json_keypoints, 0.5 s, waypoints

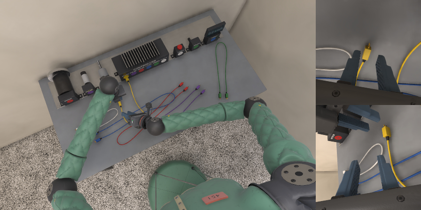R 607 90 98, 71 49 -51, -2 -71 -70, 31. L 717 101 64, 0 0 -100, -5 -100 0, 28. Base. Camera 316 57 1141, 24 -13 -96, -45 -89 1
{"right": {"points": [522.0, 31.6, 158.6, 607.7, 108.0, 115.5, 606.9, 71.9, 79.8]}, "left": {"points": [717.5, 100.4, 184.5, 716.1, 76.8, 64.4, 718.3, 124.5, 64.5]}, "base": [0.0, 0.0, 0.000]}

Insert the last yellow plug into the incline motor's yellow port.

{"right": {"points": [522.5, 33.1, 158.7, 608.3, 109.4, 115.6, 607.4, 73.2, 79.9]}, "left": {"points": [715.2, 101.3, 133.5, 712.3, 77.0, 13.6, 717.9, 124.4, 13.4]}, "base": [0.0, 0.0, 0.001]}
